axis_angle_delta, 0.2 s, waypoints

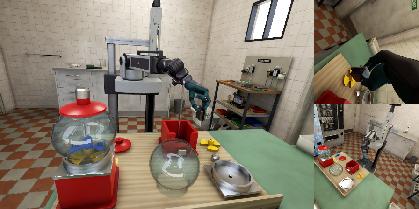R 596 312 165, 47 5 -88, 0 100 5, 21, tips 15 30 122, 23 66 123, 6 67 123, -8 29 65, -17 31 57. Base. Camera 1234 -17 401, -93 17 -32, 16 98 6

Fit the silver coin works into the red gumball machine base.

position: 1.0 0.2 2.0; rotation: 0.01 -0.06 -1.00 9.0; gripper: 0.7; thumb: 0.1 1.5 -0.5; index: -0.1 -0.8 -0.2; middle: -0.1 -0.9 -0.3; ring: 0.0 0.0 -0.2; little: 0.1 -0.1 0.1
base: 0.0 0.0 0.0
